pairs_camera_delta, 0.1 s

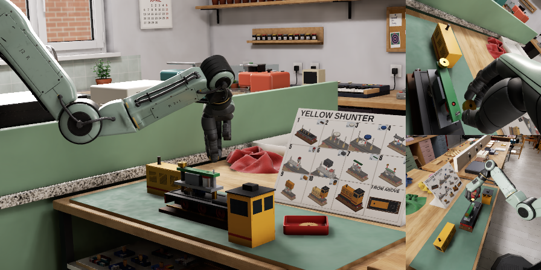R 30 49 1758, 6 97 22, 2 -22 97, 15, tips 19 38 149, 31 73 149, 8 71 150, -14 52 68. Camera 532, -4 -99 -17

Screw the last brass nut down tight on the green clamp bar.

position x=-3 y=+14 z=-1 rotation rx=-0.3 ry=-2.0 rz=+0.1 grip=-14 thumb thumb_x=+1 thumb_y=+13 thumb_z=-4 index index_x=-1 index_y=-6 index_z=-2 middle middle_x=+0 middle_y=-6 middle_z=-2 ring ring_x=+0 ring_y=+0 ring_z=+0
